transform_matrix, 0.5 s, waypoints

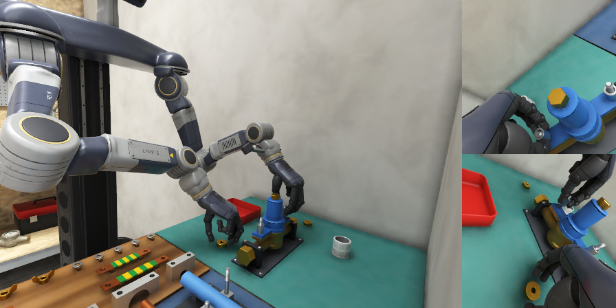R 423 75 19, 0 0 -100, 83 55 0, 38, tips 15 19 124, 24 71 125, 6 73 125, -10 40 63, -22 39 58. L 550 201 96, 0 0 -100, -99 14 0, 10, tips 15 -33 124, 24 -57 126, 6 -59 125, -10 -40 64, -21 -39 58. Base. Camera 757 -442 353, -52 84 -16, 84 53 5
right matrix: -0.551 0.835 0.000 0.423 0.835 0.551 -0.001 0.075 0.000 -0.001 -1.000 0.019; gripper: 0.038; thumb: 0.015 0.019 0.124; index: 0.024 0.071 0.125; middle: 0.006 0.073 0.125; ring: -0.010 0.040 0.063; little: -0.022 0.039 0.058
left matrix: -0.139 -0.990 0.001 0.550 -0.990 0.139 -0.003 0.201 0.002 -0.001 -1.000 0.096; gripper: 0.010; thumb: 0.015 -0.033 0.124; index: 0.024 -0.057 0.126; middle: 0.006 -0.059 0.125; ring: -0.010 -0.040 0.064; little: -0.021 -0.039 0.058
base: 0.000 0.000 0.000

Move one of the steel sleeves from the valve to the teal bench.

right matrix: -0.364 0.931 -0.002 0.453 0.931 0.364 -0.001 0.076 0.000 -0.002 -1.000 0.095; gripper: 0.035; thumb: 0.015 0.021 0.124; middle: 0.006 0.072 0.125; ring: -0.010 0.040 0.065; little: -0.021 0.039 0.060
left matrix: -0.134 -0.991 -0.004 0.559 -0.991 0.134 -0.002 0.220 0.003 0.004 -1.000 0.135; gripper: 0.000; thumb: 0.016 -0.041 0.122; index: 0.023 -0.052 0.124; middle: 0.006 -0.055 0.123; ring: -0.010 -0.040 0.060; little: -0.021 -0.040 0.054
base: 0.000 0.000 0.001
